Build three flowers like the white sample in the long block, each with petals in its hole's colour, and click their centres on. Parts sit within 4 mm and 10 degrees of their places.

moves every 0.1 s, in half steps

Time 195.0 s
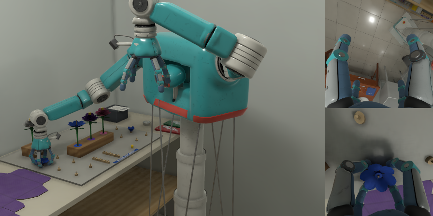C516 R366685672500600500500500400044t500472623i527500622m500528622r472500622e427608705 L490556522500600500443500582126t500573623i573500623m500427623r427500623e554535508

Rt500503499i496500499m500497499r504500499
R500492500t500500501i501500501m500500501r499500501
R500482500t500502500i496500500m500497500r503500500
R502470500t500499501i502500501m500501501r498500501
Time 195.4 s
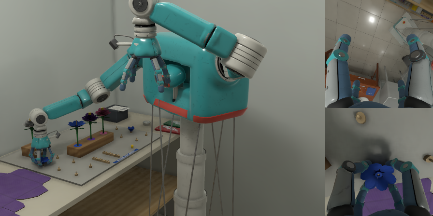C516 R366683672500600500500500400041t500473623i526500623m500527622r474500622e427608705 L490556522500600501443500582126t500573623i573500623m500427623r427500623e554535508

R502458502
R509446510500498500500
R519430517498494500500
R532422528498492500500
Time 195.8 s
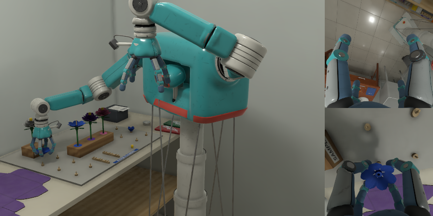C516 R369670674500600500503500400043t500472623i528500623m500528623r472500623e428607714 L490557522500600501443500582126t500573623i573500623m500427623r427500623e554535508

R540420537500490500500
R546420542500488500500
R546420542500488500500
R546420542500488500500
